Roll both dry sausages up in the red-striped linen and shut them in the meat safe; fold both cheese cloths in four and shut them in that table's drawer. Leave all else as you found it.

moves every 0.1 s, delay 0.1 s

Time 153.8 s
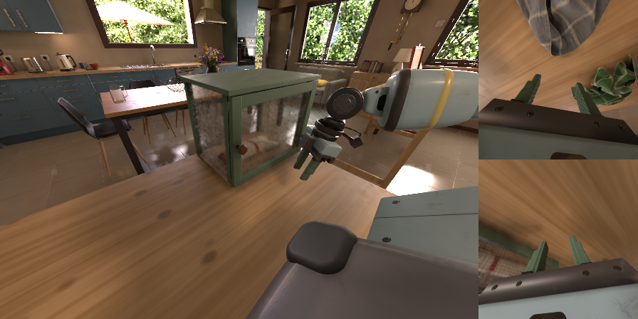C535 R544580342474596498509501400042e622515299 L368571228502598520400500509066e385544147 E455535

R463504473500492500504
R463504473499492500500
R465504474499492500500
R472503480500494500500
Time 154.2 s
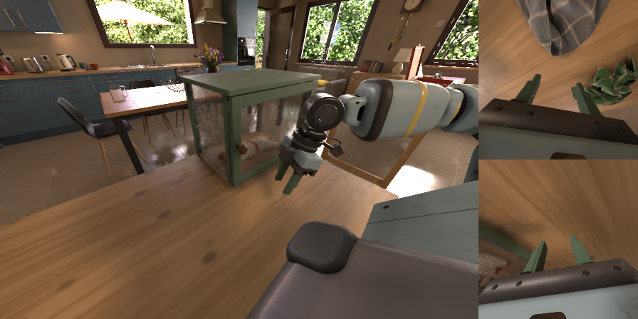C535 R528581331475597495521501402046e617522311 L368571228502598520400500509066e385544147 E455535

R480502485500496501500
R485502488500496501500
R485502490500497500503e477566524
R482502489500496500500
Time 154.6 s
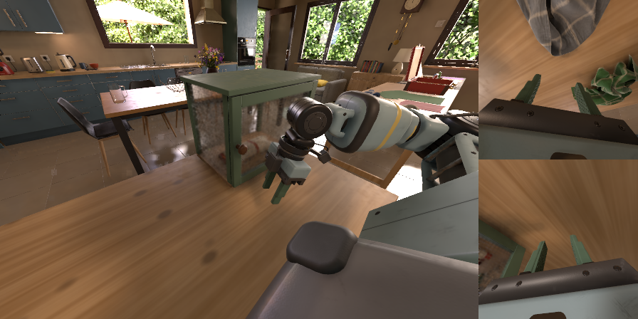C535 R519582324475597494528501404046e610539322 L368571228502598520400500509066e385544147 E455535

R474501486500494500500
R468500483500493500500e445542523
R462497483500492500500e444520522
R459495485500491500500e446502520
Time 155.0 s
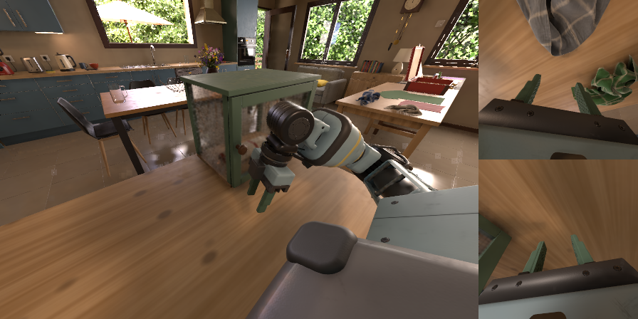C535 R507583318475596491536501407049e591565332 L368571228502598520400500509066e385544147 E455535

R457494488500491500500e450491518
R457493490500491500500e452489514
R457492490500490500500e452487511
R457492490500490500500e453489507
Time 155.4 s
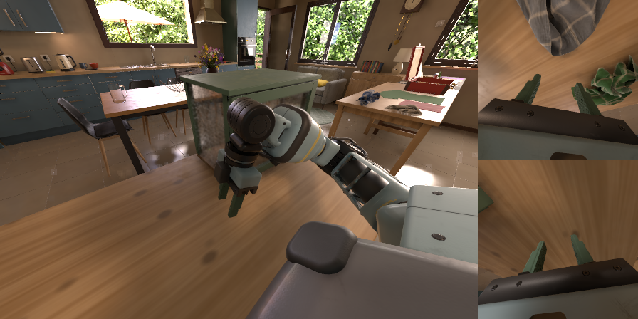C535 R489580313477597488548501412049e569563340 L368571228502598520400500509066e385544147 E455535

R456492491500491501500e455486504
R456492491500491501500e456487501
R457493491500491501500e455491497
R457493490500491501500e455493494
